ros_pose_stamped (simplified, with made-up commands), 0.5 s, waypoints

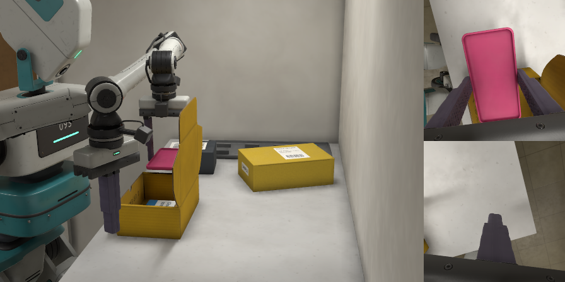R 461 -272 936, 0 0 -100, -18 -98 0, 0. L 325 198 921, 0 1 -100, 96 27 1, 78. Base. Camera 1079 -1151 1411, -40 87 -28, 91 41 -1
right_pose: {position: {x: 0.4609, y: -0.2725, z: 0.9358}, orientation: {x: 0.996, y: -0.093, z: 0.000, w: 0.000}}
right_gripper: {position: 0.0000}
left_pose: {position: {x: 0.3247, y: 0.1983, z: 0.9212}, orientation: {x: -0.603, y: -0.797, z: -0.006, w: 0.004}}
left_gripper: {position: 0.0777}
base: {forward: 0.0000, left: 0.0000, turn_left: 0.000}

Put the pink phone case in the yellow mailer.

right_pose: {position: {x: 0.4609, y: -0.2725, z: 0.9354}, orientation: {x: 0.996, y: -0.093, z: -0.001, w: 0.000}}
left_pose: {position: {x: 0.3615, y: 0.0672, z: 0.9039}, orientation: {x: -0.603, y: -0.797, z: 0.000, w: -0.001}}
left_gripper: {position: 0.0748}
base: {forward: -0.0001, left: 0.0000, turn_left: 0.000}
